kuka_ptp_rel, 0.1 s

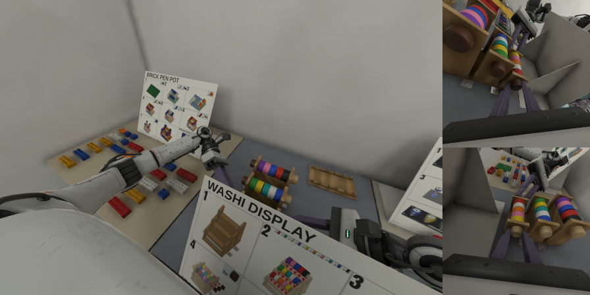R joints 50 51 -69 115 -89 43 -45, 405 -19 61, 9 79 -61, 99 -2 12, 30. L joints 45 39 -44 69 -63 102 -44, 411 154 62, -46 -78 -44, -69 0 72, 31. Torso joints 384. Base. Camera 143 44 514, 67 39 -63, 51 -86 0

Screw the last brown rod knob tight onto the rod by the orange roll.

R: GRIP(19.6)
L: PTP_REL {A1 0.13, A2 -0.05, A3 0.00, A4 -0.14, A5 0.01, A6 0.10, A7 0.03}
L: GRIP(20.9)
